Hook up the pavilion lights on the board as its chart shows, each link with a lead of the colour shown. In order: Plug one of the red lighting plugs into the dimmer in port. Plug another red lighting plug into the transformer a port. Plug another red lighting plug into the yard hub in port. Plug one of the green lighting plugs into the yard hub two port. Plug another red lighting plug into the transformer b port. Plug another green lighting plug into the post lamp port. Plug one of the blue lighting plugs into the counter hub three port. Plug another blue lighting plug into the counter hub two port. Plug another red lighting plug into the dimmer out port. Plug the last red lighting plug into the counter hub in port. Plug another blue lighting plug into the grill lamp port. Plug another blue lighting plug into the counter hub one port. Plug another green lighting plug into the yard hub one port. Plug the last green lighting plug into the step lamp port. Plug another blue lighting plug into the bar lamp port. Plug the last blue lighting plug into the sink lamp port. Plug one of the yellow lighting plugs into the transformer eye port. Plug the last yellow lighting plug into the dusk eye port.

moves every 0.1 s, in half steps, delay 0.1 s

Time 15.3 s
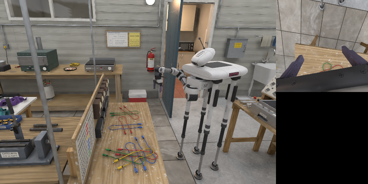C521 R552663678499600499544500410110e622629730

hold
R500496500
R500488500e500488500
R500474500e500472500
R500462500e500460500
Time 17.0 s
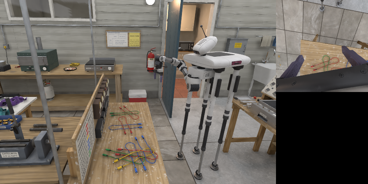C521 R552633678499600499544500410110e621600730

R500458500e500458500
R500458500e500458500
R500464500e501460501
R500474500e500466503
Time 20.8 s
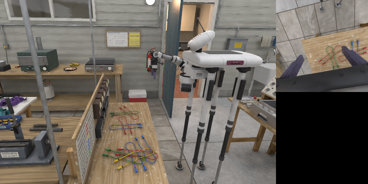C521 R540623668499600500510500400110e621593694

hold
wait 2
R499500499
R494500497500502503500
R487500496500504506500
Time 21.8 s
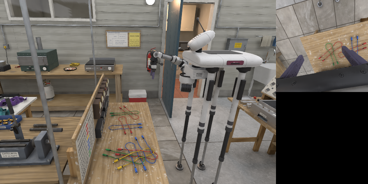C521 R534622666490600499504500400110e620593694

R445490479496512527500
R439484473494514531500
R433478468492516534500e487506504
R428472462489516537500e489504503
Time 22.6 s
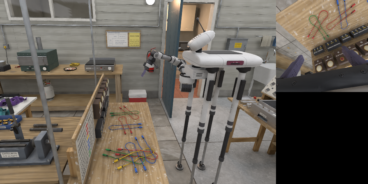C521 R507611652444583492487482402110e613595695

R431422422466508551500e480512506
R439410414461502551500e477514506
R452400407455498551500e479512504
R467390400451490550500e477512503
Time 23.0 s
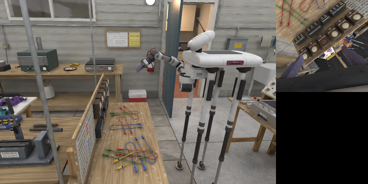C521 R493595636420555477494455411110e609596696

R484380391449484551500e476512504
R503372387452476551500e472510503
R524368385462466555500e467510501
R541370385482462564500e465504499
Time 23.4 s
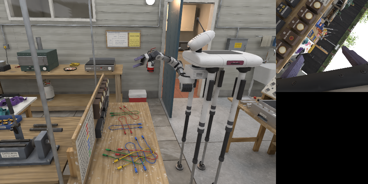C521 R492570613412514454525431432110e603597696

R552384394504464572500e463500497
R559408401523468576500e465494493
R565430407536472578500e463492492
R572450405541474578500e465488490
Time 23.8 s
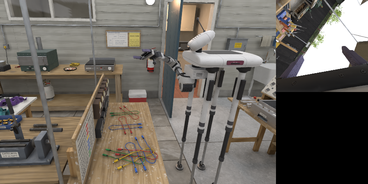C521 R502548592429477433569459441110e596596695

R583468402543474579500e465486490
R592490402544472578500e466486489
R597514405547472575500e466488489
R597534411548470573500e465488487
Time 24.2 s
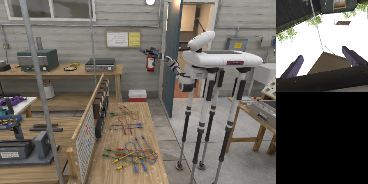C521 R520543572460470413586521453110e589592692

R593556418552470572500e466486486
R585572429554472571500e469486486
R575588442554474571500e470486485
R561598456554474568500e470486485
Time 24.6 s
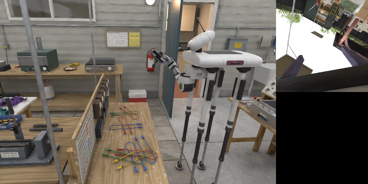C521 R539556556489493401567573487110e583590689

R545606469557476565500e472484483
R530608482558478564500e472484483
R511606494557482562500e473484482
R494602506555486561500e476484482
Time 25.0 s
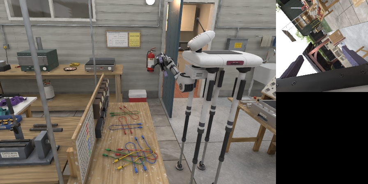C521 R547578550501531405525592530110e577587686

R480594514554488559500e477484483
R466580523554490556500e479482482
R455566528552494555500e479484482
R448552533548498554500e482486482
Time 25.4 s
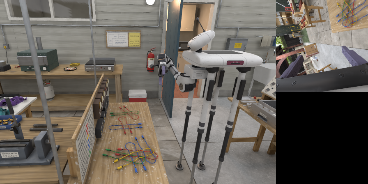C521 R542596554488562423485576563110e572584682

R444538534544500552500e483486483
R439524535541502549500e483486483
R439512535538504547500e486486483
R441500534535506544500e486486483
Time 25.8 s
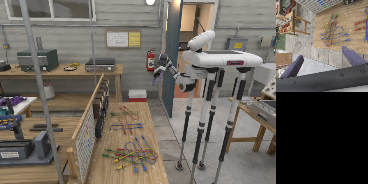C521 R530604561463574444463543582110e568582679

R443490531531508542500e486488483
R448482530528508540500e487488484
R453476527526510537500e489490486
R459472524523510534500e490490487
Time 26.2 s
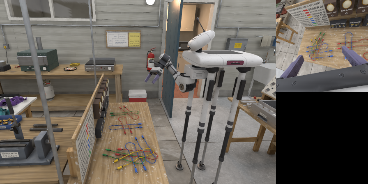C521 R518601568440571463459512590110e566580676

R465470521520508531500e491492489
R469470520517508528500e493492490
R475472517513508524500e494494492
R480474514510508521500e494494492
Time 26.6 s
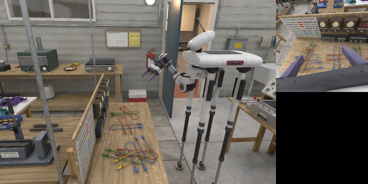C521 R511595573424560476464491593110e564579674

R486476511509506517500e494496494
R489480509507504513500e496496496
R490486507504504510500e497498497
R494490506504504507500e497498497
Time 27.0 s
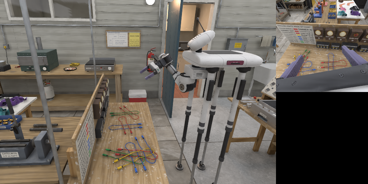C521 R508590575417552482469482593110e563578673

Re499500499
hold
hold
hold
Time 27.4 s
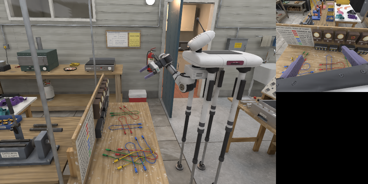C521 R508589575415551484471480594110e563578672

R489524489486496494460e462548504
R476550476473492487460e438586509
R462578465473486484460
R457590460483482486500
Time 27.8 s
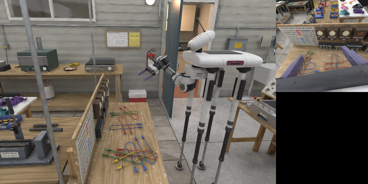C521 R503598571420553473465495594110e554591673

R459594459494478489500
R456596459500476492460
R455596460503476492460
R455596460503476492461
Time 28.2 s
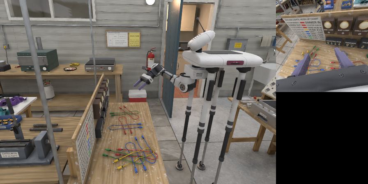C521 R494618562430559460450500587070e546605672

R455596460504476493500
R453596462506476494500
R453596462507476493500
R455596460507476493500
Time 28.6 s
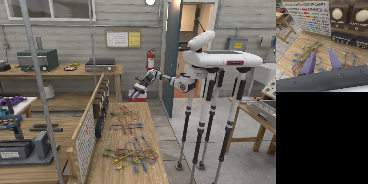C521 R485639554441564451436500577032e540617669

R456596462506476494500
R455596463506474494500
R453596465506474494500
R452596463507476496500
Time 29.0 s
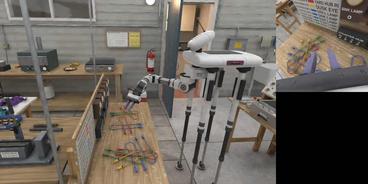C521 R476659546454569444423500564032e535627662

R453596462507476496500
R455594463507476496500
R455592466507478496500
R456590468508478497500
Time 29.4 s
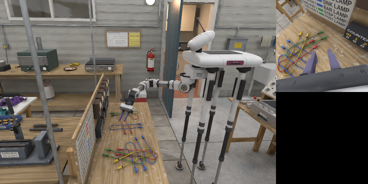C521 R467679538466574441413501550032e529635651

R463574472507482499500
R473554479504486499500
R484528490
hold
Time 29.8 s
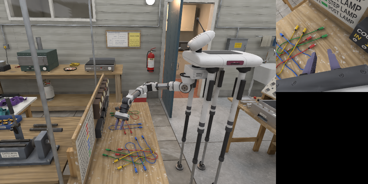C521 R461691534474576441409500540032e526641643

hold
hold
R500500500
R501502504500498500500
R506508523500488500500
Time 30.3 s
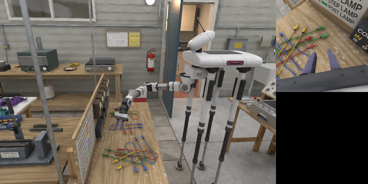C521 R461691534474576441408500540032e526641643

R510514547501476501500
R513522569501466501500
R519528583500458500500
R523532590500452500500
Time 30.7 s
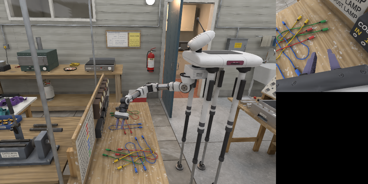C521 R464695547488576437402500519032e531646651

R524534592501450501500
R523534590501452501500
R521532586501456499500
R517528571501464499500
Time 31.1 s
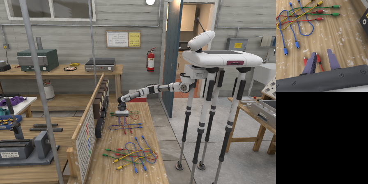C521 R469702565509576436401500485032e536652656

R511522551500472500500
R507514527501484501500
hold
hold
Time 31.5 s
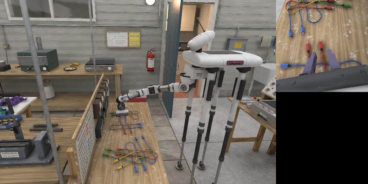C521 R471705572517576438404500472032e536653656

hold
R506512486
R510522470500502500500
R515534456
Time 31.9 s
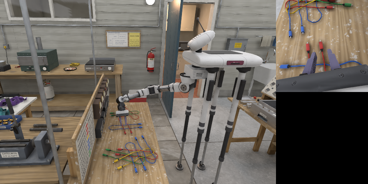C521 R472707569517577438404500473032e536654655

R517538455500504500500
R514540463
R507534479
R503526492
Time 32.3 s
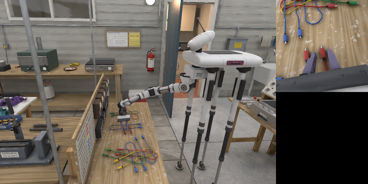C521 R475715562516577438403500474032e536658652

R503520497
R500510500
hold
hold
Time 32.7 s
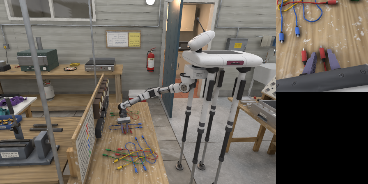C521 R475717562516577438403500474032e536659651

hold
R500502500
R500506500
R500506500
hold
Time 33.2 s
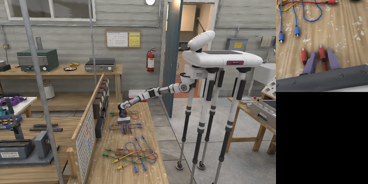C521 R475718562516577438403500474032e536659651

hold
R500506500
R500508500
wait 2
R500506500
R500504500501500499468
hold
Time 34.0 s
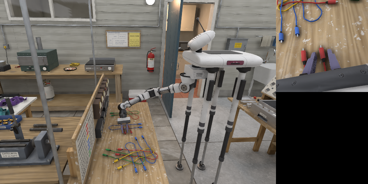C521 R475718562517576438403500475032e536659651

hold
hold
hold
hold
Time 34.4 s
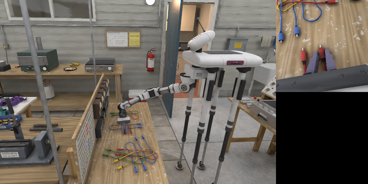C521 R475718562517577438403500475013e536659651

hold
hold
hold
hold
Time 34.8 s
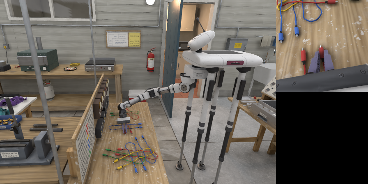C521 R475718562516576438403500475013e536659651

R500476500500500500500
R499446501500506500500
R484414510500522500500
R475406517500538500500
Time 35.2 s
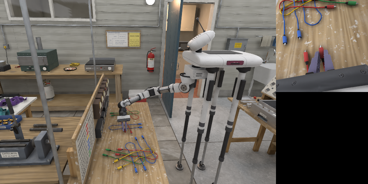C521 R474708562512577437402500481012e536655655

R465416524499550499500
R462440527499556499500
R460466528499560499500
R459486530500560500500
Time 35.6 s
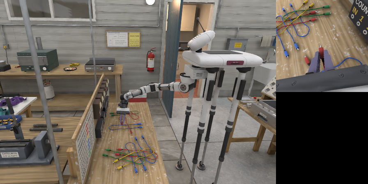C521 R466695568488577437402500520012e540647664

R459498530500560500500
R460500531499558499500
R462500530499558499500e507484513
R460500534500560500500e503490506
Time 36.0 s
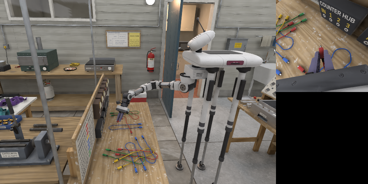C521 R457695574463577448419500558013e542642668

R460500534500560500500
R463500534499560499500
R460502534499560499500
R456506535500560500500
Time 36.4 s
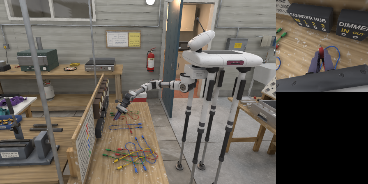C521 R449695581444577468450500587013e541642667

R446516534500560500500
R439528533500558500500
R445538527500546500500
R459538518501532499500
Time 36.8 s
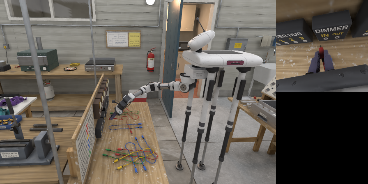C521 R438700588436576492487500599013e536647658

R479524510500518500500
R493510504500506500500
hold
hold
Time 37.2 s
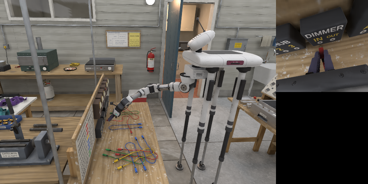C521 R435703589436576497495500600013e535649655

R493504499
R484508499
R482506499
R484502499
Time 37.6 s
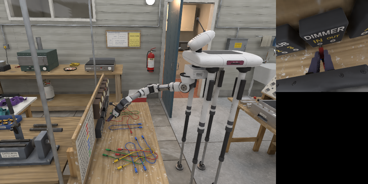C521 R433704589436577497495500600013e534649654

R483500500
R480502500
R475502500
R473504499
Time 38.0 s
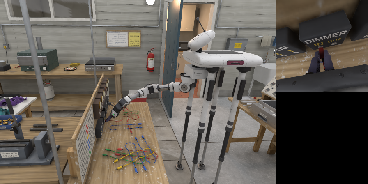C521 R430704589437577497494500600013e532648651

R477504500
hold
hold
R484502501
R493500501
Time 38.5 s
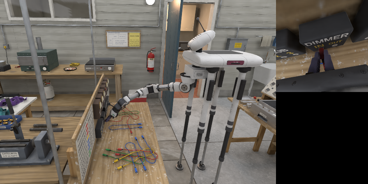C521 R429704589437578497494500600013e532648651

R503498503
R504498501
hold
hold
